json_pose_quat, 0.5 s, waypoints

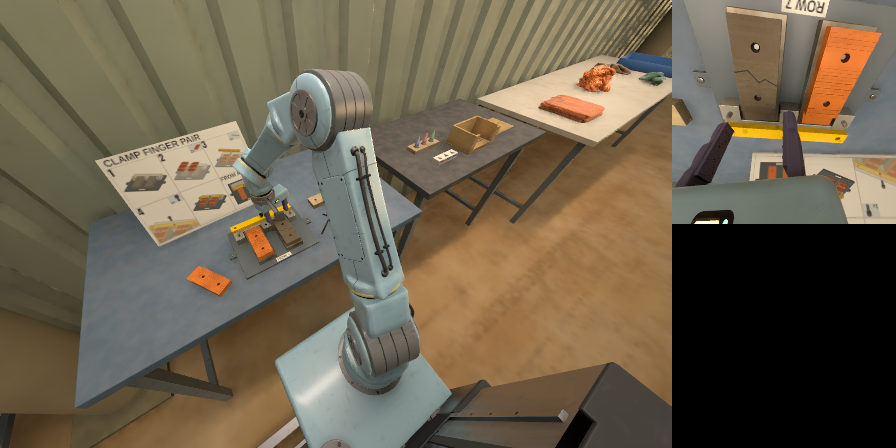R 530 53 99, -1 0 -100, -32 95 1, 61. Base. Camera 5 142 636, 55 -36 -76, -55 -84 0
{"arm": {"position": [0.530, 0.053, 0.099], "rotation": [0.004, 0.163, -0.987, -0.002], "gripper": 0.061}, "base": [0.000, 0.000, 0.000]}

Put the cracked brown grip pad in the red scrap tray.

{"arm": {"position": [0.507, 0.045, 0.051], "rotation": [0.004, 0.002, -1.000, 0.000]}}
